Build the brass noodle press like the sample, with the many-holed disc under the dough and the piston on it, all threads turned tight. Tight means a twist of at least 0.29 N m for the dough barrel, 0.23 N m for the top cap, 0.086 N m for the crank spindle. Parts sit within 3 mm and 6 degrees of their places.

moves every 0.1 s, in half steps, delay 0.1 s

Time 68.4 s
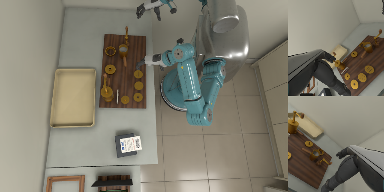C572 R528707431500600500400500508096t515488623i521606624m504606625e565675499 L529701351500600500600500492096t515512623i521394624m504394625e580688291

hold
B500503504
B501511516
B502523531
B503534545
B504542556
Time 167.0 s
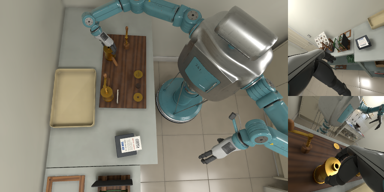C572 R470755408500600500575500434061t516508625i521585625m504584625e511696445 L595701256500600500576500565096t515512623i521394624m504394625e681674254

R502510499500616500500e564490600
R502510499500616500500
R501510498498614501500
R501510498498602501500
R501510498500588500500
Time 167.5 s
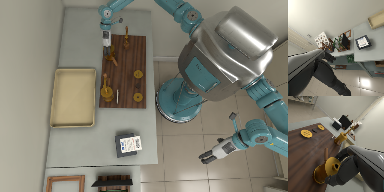C572 R470756408500600501483501401061t516508625i521584625m504584625e527692469 L595701256500600500576500565096t515512623i521394624m504394625e681674254

R501510498500580500500
R501510498499576498500e520496519
R501510498499574498500e513500511
R501510498500574500500e502502501
R501512498500580500500
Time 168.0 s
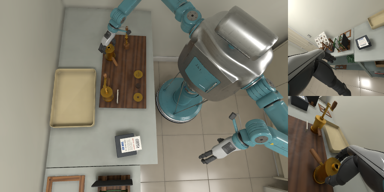C572 R470756408500600500424500435061t515508625i521584625m504584625e535690475 L595701256500600500576500565096t515512623i521394624m504394625e681674254

R499510498500586500500
R499510498500594500500
R497510497500604500500
R497510497499612498500
R498510499500614500500
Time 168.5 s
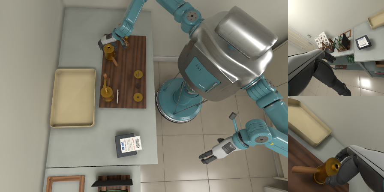C572 R469756408500600500401500512061t514508625i521584625m504584625e529692470 L595701256500600500576500565096t515512623i521394624m504394625e681674254

R498510499502616499500e432518413
R498510499502616499500e439514411
R498510501501614498500e448512411
R498510501499614498500
R498510501502606499500
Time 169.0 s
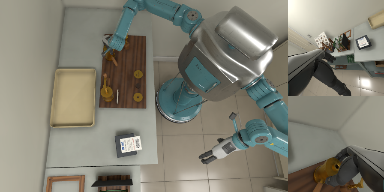C572 R469756408500600500450500586061t514508625i521584625m504584625e513696451 L595700256500600500576500565096t515512623i521394624m504394625e681674254

R500510500502584499500e478506444
R500508500500556500500e489500468
R499508498500526500500e496500485
R498508499500508500500e498500494
hold
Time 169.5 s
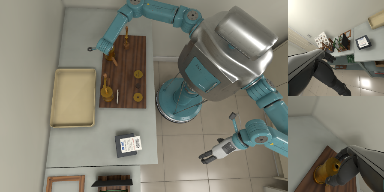C572 R469756408500600500511500599061t514508625i521585625m504584625e509697439 L595701256500600500576500565096t515512623i521394624m504394625e681674254

hold
R500504500t504530495i500482498m500490499
R500502500t501512500i500493500m500496500
R499500498500490500500t500499500i500501500m500501500
R499496498502472499500m500501500
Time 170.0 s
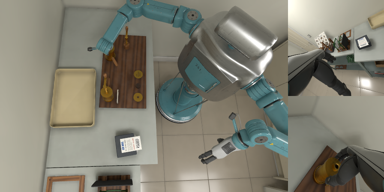C572 R469756408500600500510500599063t514507625i521585625m504585625e509697439 L595701256500600500576500565096t515512623i521394624m504394625e681674254

R499498498502438499500t500499500i500501500m500502500e511486532
R499498498500410500500t499498500i500501500m500502500
R501500498500394500500t500495500i500505500m500504500
R502500499500392500500i500506500m500505500
R502500499500390500500t501498500i500503500m501503500
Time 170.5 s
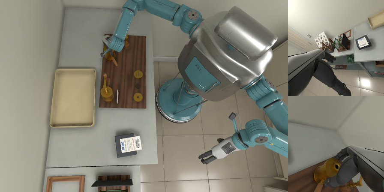C572 R469755408499600501445499583071t514503625i521590625m504589625e512694449 L594701256500600500576500565096t515512623i521394624m504394625e681674254

R502500499500390500500t501500500i500499500m501500500
R502500501500392500500t500501500
R502500501498392499500t500501500m500499500
R502500501498394499500
R502500501498398499500
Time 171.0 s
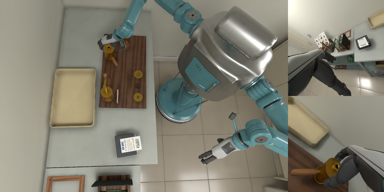C572 R470755407499600501400499500073t515503625i521590625m504591625e527692469 L594701256500600500576500565096t515512623i521394624m504394625e681674254

R499500502498408501500e537498533
R499500502498420501500
R499500502498424499500
R499502502499426498500
R496500501498424501500
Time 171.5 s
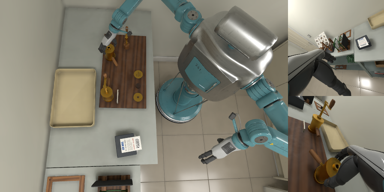C572 R470756408500600500428500430073t515503625i521590625m504591625e536691476 L594701256500600500576500565096t515512623i521394624m504394625e681674254

R498500501500422500500
R501500502500416500500
R500498500498408501500
R500498500498400501500
R499500498500394500500
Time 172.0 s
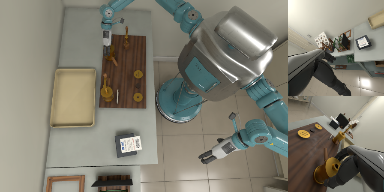C572 R470755408500600499495499400073t515503625i521590625m504591625e528692470 L594701256500600500576500565096t515512623i521394624m504394625e681674254

R500500500500392500500
R500502500502390499500e435506402
R500502500502390499500
R498500501502388501500
R500500500502388499500e463500400
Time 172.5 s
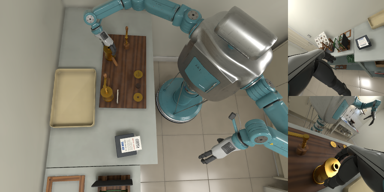C572 R470755408501600498573498432073t515503625i521590625m504591625e512694448 L594701256500600500576500565096t515512623i521394624m504394625e681674254

R500500500504390499500
R498500501504406501500
R498502501504428501500
R499502502502456501500
hold
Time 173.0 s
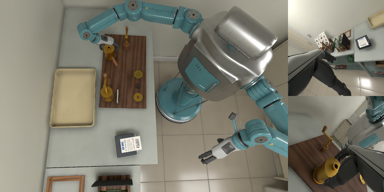C572 R469755408502600500599498516073t515503625i521590625m504591625e506694430 L594701256500600500576500565096t515512623i521394624m504394625e681674254

R500500500502496499500
R500500500
hold
Rt500503500i500496500m500496500
Rt500508500i500490500m500491500
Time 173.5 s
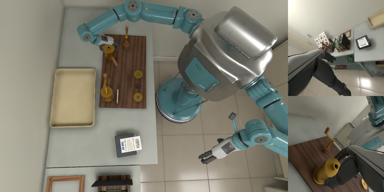C572 R469755408502600500598498520073t515503625i521590625m504591625e506694429 L594701256500600500576500565096t515512623i521394624m504394625e681674254

Rt500511500i500488500m500488500
Rt500501500i500497500m500488500
Rt500508500i499495500m500499499
Rt501523498i499486499m500495498
Rt502537494i499478497m500491497
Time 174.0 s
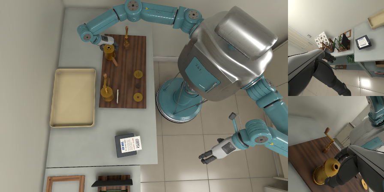C572 R470755409502600501598498520064t515505625i521585625m504584626e506694429 L595701256500600500576500565096t515512623i521394624m504394625e681674254

Rt502536494i499477497m500489498
R500500500498504501500t502537493i499475496m500486498
R500502500500518500500
R502504499500538500500
R501506498501570502500
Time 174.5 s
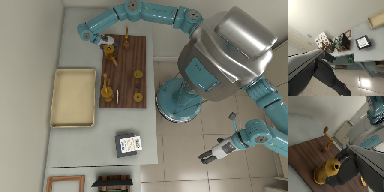C572 R469755409502600500599498511061t515508625i521584625m504584625e506695430 L595701256500600500576500565096t515512623i521394624m504394625e681674254

R502506499501596502500e515500558
R500508500500608500500
R500510500498610501500
R500510500498612501500
R500512500500612500500
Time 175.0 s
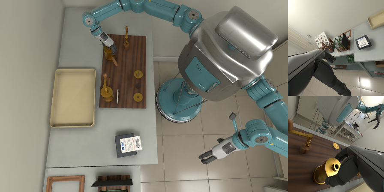C572 R470756408500600499573499432061t515508625i521584625m504584625e511695445 L595701256500600500576500565096t515512623i521394624m504394625e681674254

R500512500500610500500
R500512500500610500500
R500512500500608500500
R501512502500604500500
R501512502500592500500e548498545 Le500498500
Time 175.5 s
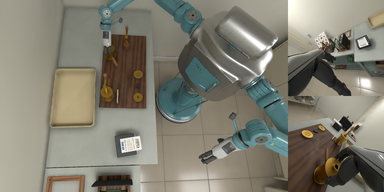C572 R470756408500600500485500401061t515508625i521583625m504584625e527692468 L595701256500600500576500565096t515512623i521394624m504394625e681674254

R501512502500580500500
R501512502499574498500
R502512501499572498500
R502512499500572500500
R502512501500576500500
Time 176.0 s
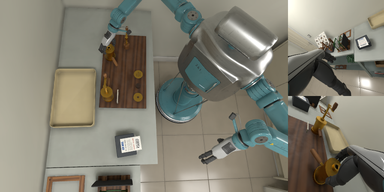C572 R470756408499600499425499434061t514508625i521583625m503584625e535691476 L595701255500600500576500565096t515512623i521394624m504394625e681674254

R501512502501584498500
R500512500501592498500
R500512500500600500500
R501512502500606500500t505537492
R501512502502610499500
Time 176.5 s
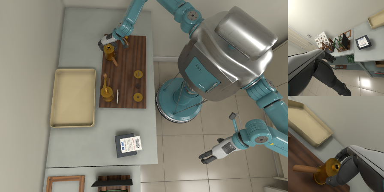C572 R469756408499600499400499507061t513508625i521584625m503584625e530692471 L595701256500600500576500565096t515512623i521394624m504394625e681674254

R501512502501610498500e430510416
R500512500501610498500
R500510500501610498500
R502512499501610498500
R502512499501608498500
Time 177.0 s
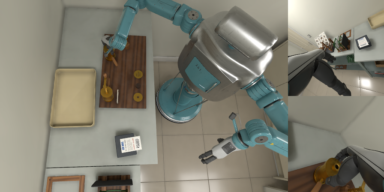C572 R469756408499600500450499587061t514508624i521584625m503584625e514694452 L595701256500600500576500565096t515512623i521394624m504394625e681674254

R502510499501592498500
R502510499501570498500
R502510499500542500500
hold
hold
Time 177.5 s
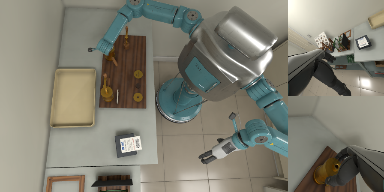C572 R469756408500600501511499599061t515508624i521584625m503584625e508697439 L595701256500600500576500565096t515512623i521394624m504394625e681674254

R499506498499500498500t503532495i499479497m501489498e499494498
R500502500499498498500t501513499i500491499m500495499e501490502
R500500500500488500500t500499500i500501500m500501500
R501498498500472500500i500501500
R501498498500440500500t499499500i500501500m500502500
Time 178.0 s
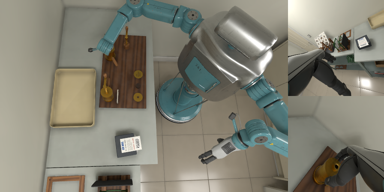C572 R469756408500600502505498600064t515506624i521585625m503585625e508696439 L594701256500600500576500565096t515512623i521394624m504394625e681674254

R499500498500410500500t499499500i500501500m500502500
R499500498498394501500t500496500i500503500m500504500
R502500499500392500500t500495500i500506500m500506500
R502500499500392500500t500497500m501503500
R502500499499390498500t500500501i500501500m501500500
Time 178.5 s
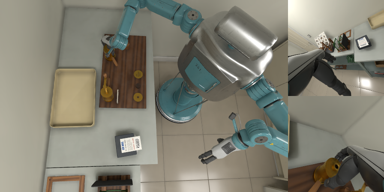C572 R469756408499600501430498571074t515502624i521591625m503591625e515694453 L594701256500600500576500565096t515512623i521394624m504394625e681674254

R502500499499390498500t500501500i500498500
R502500501498392501500t500502500
R501500502498394501500
R502500501498396499500
R501502502498406499500
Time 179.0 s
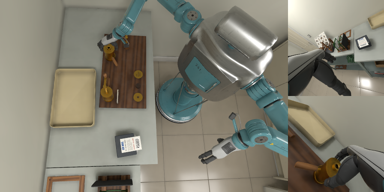C572 R470756408499600501402499481072t515503624i521590625m504590625e530692472 L595701256500600500576500565096t515512623i521394624m504394625e681674254

R499500502498420501500
R497500503498426501500
R497500503498428499500
R497498503498428501500
R498500501500426500500
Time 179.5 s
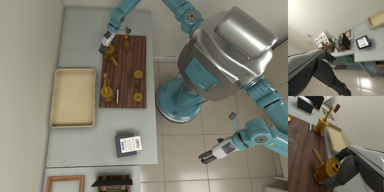C572 R470756408500600499438499422072t515503624i521590625m504590625e535690476 L594701256500600500576500565096t515512623i521394624m504394625e681674254

R500500500500418500500
R502500499500410500500
R500500500498402501500
R500500500500394500500
R500500500500390500500e430510414
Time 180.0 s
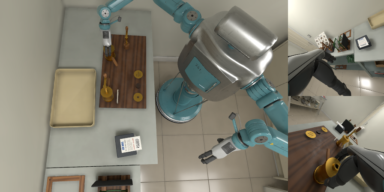C572 R470756408500600498512498401072t515503624i521590625m504590625e526693468 L594701256500600500576500565096t515512623i521394624m504394625e681674254

R500500500502390499500
R498498499502390499500
R500502500502388499500
R498502501502388499500e463502398
R499502502502390501500
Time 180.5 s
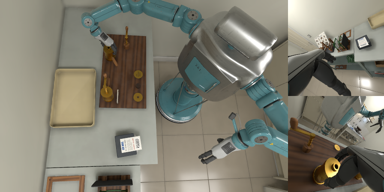C572 R470756408501600498589498455072t515503624i521590625m504590625e510695443 L594701256500600500576500565096t515512623i521394624m504394625e681674254

R498500501502404501500
R500500500504424501500
R499500502504452501500
hold
hold
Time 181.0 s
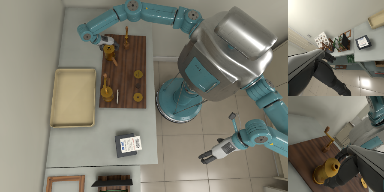C572 R469756409502600500598499520072t515503624i521590625m504590625e506695430 L594701255500600500576500565096t515512623i521394624m504394625e681674254

Ri500498500
Rt500506500i500493500m500494500
Rt500512500i500488500m500488500
Rt500512500i500487500m500488500
Rt500501500i500499500m500501500
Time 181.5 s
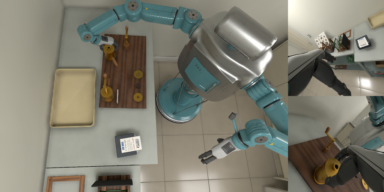C572 R470756409501600500598499520063t515507624i521585625m504585626e506695430 L594701256500600500576500565096t515512623i521394624m504394625e681674254

Rt501516499i500491500m500497499
Rt502530496i499482498m500493498
Rt503538493i499476497m500488498
hold
R500502500500508500500t503537493i499474496m501486498
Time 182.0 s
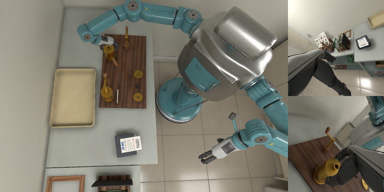C572 R469756409501600500598499520061t515508624i521585625m504585625e506695430 L594701256500600500576500565096t515512623i521394624m504394625e681674254

R500506500500524500500
R500508500500552500500e504502515
R500510500500582500500e510502537
R500512500500600500500e520502563
R501512502500606500500e528500584
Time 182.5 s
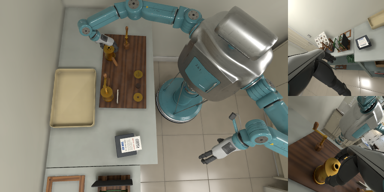C572 R470756408501600500597499477061t515508624i522584625m504584625e507695433 L595701255500600500576500565096t515512623i521394624m504394625e681674254

R501514502500608500500
R500514500500608500500
R498516501500608500500
R499518502500608500500
R501518502500608500500
